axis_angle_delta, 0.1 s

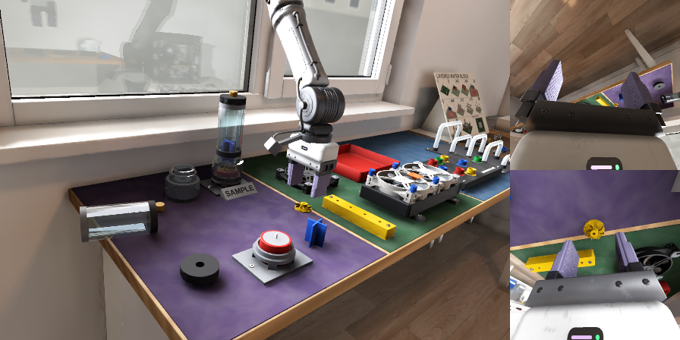R 8 -108 58, -1 0 -100, -71 -71 0, 59. L 522 164 284, 0 0 -100, 0 -100 0, 94. Base. Camera 752 -178 360, -93 -6 -36, -10 99 10

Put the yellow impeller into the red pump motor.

right position: 0.0 0.1 -0.9; rotation: 0.37 0.34 0.87 0.1
left position: 0.0 0.0 0.0
base: 0.0 0.0 0.0
